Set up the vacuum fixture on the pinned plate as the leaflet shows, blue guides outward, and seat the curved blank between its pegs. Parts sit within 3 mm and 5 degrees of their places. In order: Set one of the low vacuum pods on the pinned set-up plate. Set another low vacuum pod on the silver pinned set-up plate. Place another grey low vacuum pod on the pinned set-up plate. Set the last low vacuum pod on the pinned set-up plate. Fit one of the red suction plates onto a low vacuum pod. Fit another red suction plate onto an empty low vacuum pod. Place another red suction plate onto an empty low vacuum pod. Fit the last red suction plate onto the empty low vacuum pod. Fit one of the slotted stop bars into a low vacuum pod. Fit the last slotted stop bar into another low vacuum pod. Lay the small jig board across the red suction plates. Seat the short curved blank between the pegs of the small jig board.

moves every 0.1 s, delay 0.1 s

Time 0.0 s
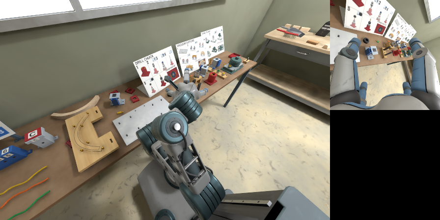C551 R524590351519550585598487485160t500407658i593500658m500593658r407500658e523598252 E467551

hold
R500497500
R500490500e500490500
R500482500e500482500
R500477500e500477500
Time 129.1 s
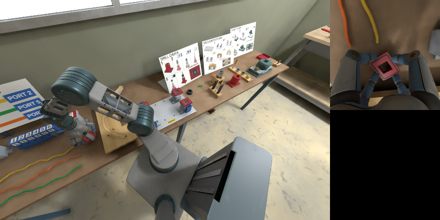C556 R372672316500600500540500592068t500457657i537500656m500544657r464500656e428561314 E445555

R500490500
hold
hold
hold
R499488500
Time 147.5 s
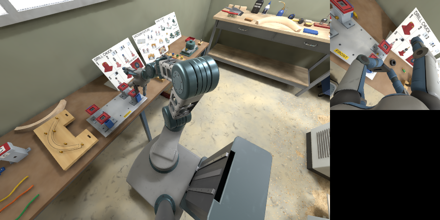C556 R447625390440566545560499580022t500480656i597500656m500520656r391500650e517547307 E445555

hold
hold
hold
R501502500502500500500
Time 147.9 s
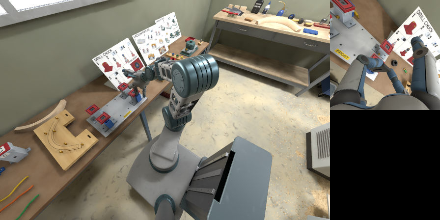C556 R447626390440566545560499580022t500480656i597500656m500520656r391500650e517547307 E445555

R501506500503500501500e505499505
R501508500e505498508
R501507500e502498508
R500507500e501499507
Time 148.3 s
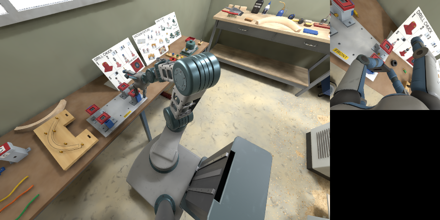C556 R447629390440565547560497580022t500480656i597500656m500520656r391500650e518547310 E445555

R500507500e500499507
R500504501
R500501500
hold
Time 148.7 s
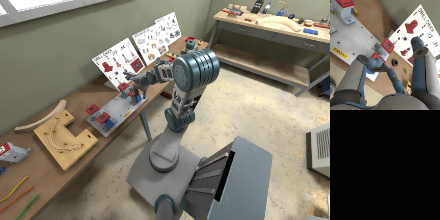C556 R447631390440565547560498580022t500480656i597500656m500520656r391500650e518546312 E445555

hold
hold
hold
R500508500
R500517500
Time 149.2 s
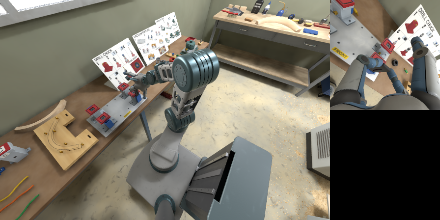C556 R447632390440565547560498580022t500480656i597500656m500520656r391500650e517546313 E445555

R500522500
R501522499
R501518499
R500513500
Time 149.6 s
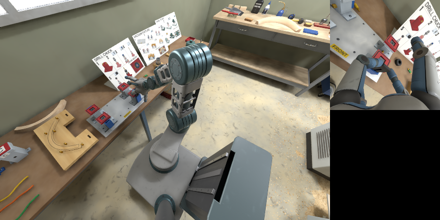C556 R447641390440565547560498580022t500480656i597500656m500520656r391500650e515546321 E445555

R500507500
hold
hold
hold
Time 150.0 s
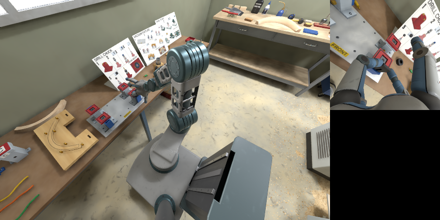C556 R447643390440565547560497580022t500480656i597500656m500520656r391500650e514547322 E445555

Rt500513494m500477488
R500499500t500504498m500492496e504501500
Rt500499500m500501500
Rt500497500m500503500
Rt500495500m500505500
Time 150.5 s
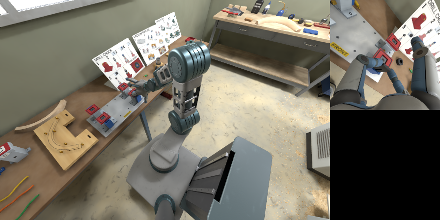C556 R447643390440565547560497580026t500478656i597500656m500523657r391500650e515547322 E445555

Rt500491500i513500493m500509500r493500495
Rt500492501i517500490r489500492
Ri518500489
Ri514500490r491500492
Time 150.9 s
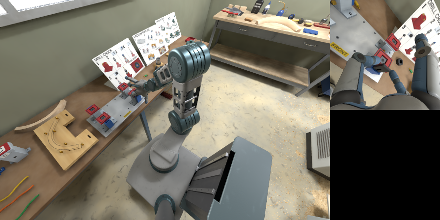C556 R447643390440565547560497580043t500469657i611500648m500531657r383500644e515547322 E445555

Ri512500491
Ri509500493r495500496
Ri506500495
hold
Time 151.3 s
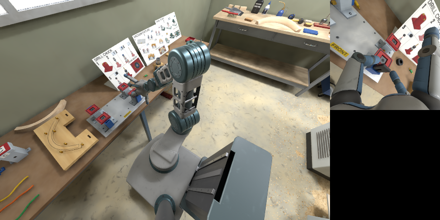C556 R447643390440565547560497580044t500469657i623500639m500532657r377500639e515547322 E445555

Rr499500499
hold
hold
R506494495
R512487490
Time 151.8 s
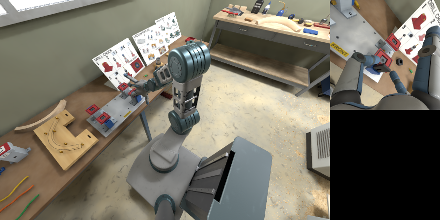C556 R447643390440565547559497580044t500469657i624500639m500532657r376500639e516547321 E445555

R516483488e524499475
R516484491e523500478
R516488503e515501489
R516493518e507502504
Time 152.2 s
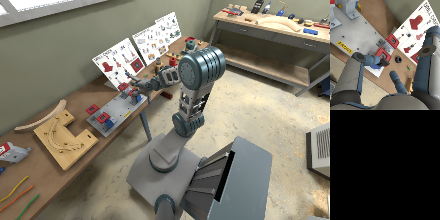C556 R454636386440565547560497580044t500469657i624500639m500532657r376500638e524546312 E445555

R519496533
R524496542
R525496546
R525497546
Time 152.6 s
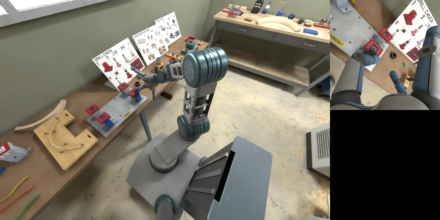C556 R463634401440565547559497580044t500469657i624500639m500532657r376500638e525548321 E445555

R524497546499500499500
R523498547498500498500
R520500549498500498500
R518503549498500498500
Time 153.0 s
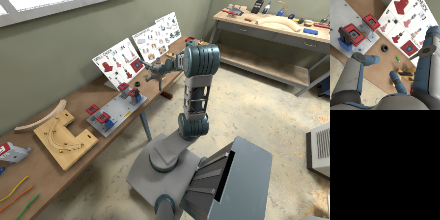C556 R473633421441567545559498581044t500469657i624500639m500532657r376500638e527553336 E445555

R515506549498501498500e502521539
R513509550498501497500e501525540
R514510550498500497500
R514509550498500498500
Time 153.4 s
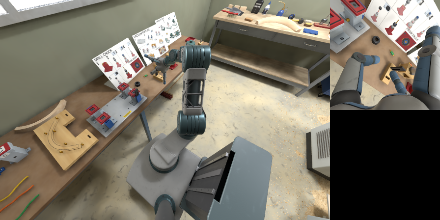C556 R480636442444571542559499581044t500469657i624500639m500532657r376500638e527564355 E445555

R513508549498501498500
R512507545499501498500
R509507536
R506505525500500499500
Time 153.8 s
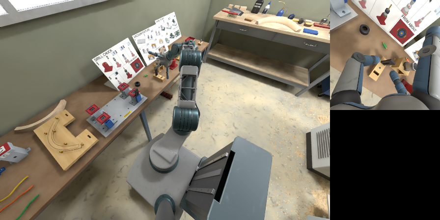C556 R486640461446574539559501581044t500469657i624500639m500532657r376500638e526578371 E445555

R503502513
hold
hold
hold
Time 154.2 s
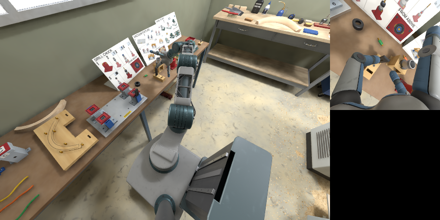C556 R487641466446575539559500581044t500469657i624500639m500532657r376500638e526582374 E445555

R495506504
R490514508
R485519510
R485520510
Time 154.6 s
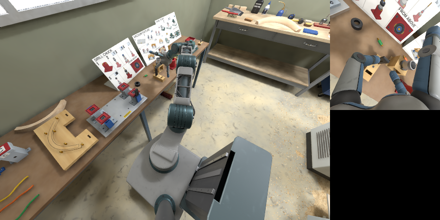C556 R484645468446575539559500581044t500469657i624500639m500532657r376500638e523586377 E445555

R488516509
R492511506
R496505503
hold
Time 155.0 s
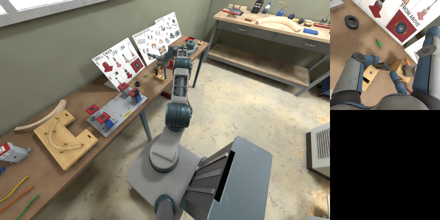C556 R480651471446575539559500581044t500469657i624500639m500532657r376500638e521590380 E445555

hold
R500500500t500505500m500495500
Rt500511500m500489500
Rt500511500m500489500
Rt500502500m500498500
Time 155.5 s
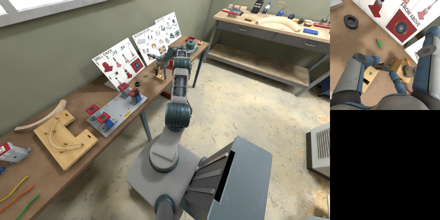C556 R480651472446575539559500581031t500475657i624500639m500526657r376500638e520590380 E445555

Rt500505498i499500501m500492497r501500501
Rt500512493i496500503m500481490r504500503
Rt500521489i493500506m500470483r507500506
hold
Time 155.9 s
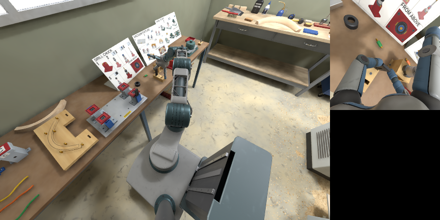C556 R480651471446575539559500581022t500480656i620500641m500521656r380500641e520590380 E445555

Rt500518491i493500505m500472483r507500505
Ri493500505r507500505
Ri493500505r507500505
Ri493500505r507500505
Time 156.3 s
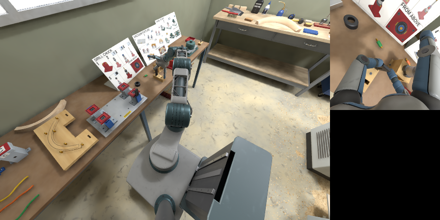C556 R480651472446575539559500581022t500480656i612500647m500521656r387500647e520590380 E445555

Ri493500505r507500505
R500498500i493500504r507500504
R500489500i493500504r507500504
R500479500
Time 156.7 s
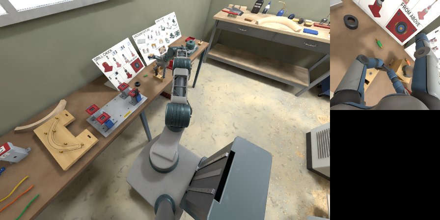C556 R480650472446575539559500581022t500480656i604500653m500521656r396500652e520589380 E445555

R500474499i495500502r505500503
R500477499
R500485500i496500502r503500501
hold
